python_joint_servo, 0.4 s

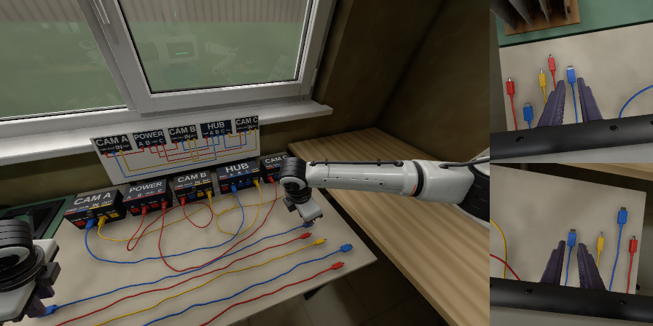R joints 86 25 -104 98 70 -93 143, 472 -172 62, 15 -36 -92, -92 -40 0, 23. L joints 60 103 -91 137 60 -85 153, 191 491 61, -15 36 -92, 92 38 0, 23. Torso joints 289. Base. Camera 154 7 562, 76 7 -65, 9 -100 0
right.servo_j([1.494, 0.434, -1.820, 1.718, 1.214, -1.623, 2.497])
right.gripper.move(0.023)
left.servo_j([1.043, 1.796, -1.585, 2.384, 1.053, -1.486, 2.674])
left.gripper.move(0.023)
torso.move(0.289)
base.move(0.000, 0.000, 0.000)

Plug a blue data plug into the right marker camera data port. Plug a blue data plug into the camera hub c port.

right.servo_j([1.453, 0.442, -1.840, 1.685, 1.171, -1.582, 2.482])
left.servo_j([1.001, 1.781, -1.632, 2.334, 0.996, -1.408, 2.678])
